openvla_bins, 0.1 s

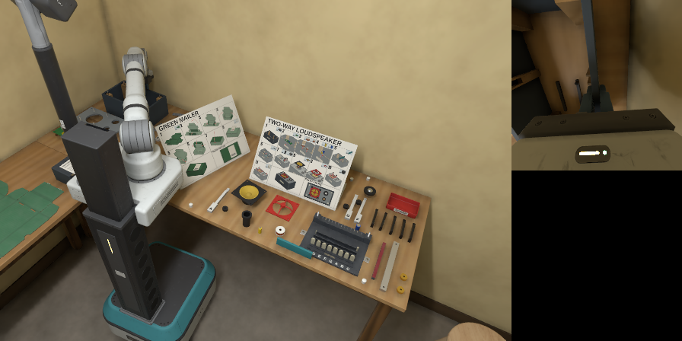R -612 -434 2060, -6 71 70, 48 -60 64, 10. Base. Camera 2012, 5 -73 -68

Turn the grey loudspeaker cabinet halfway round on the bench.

128 128 128 128 128 128 0 128 128 128
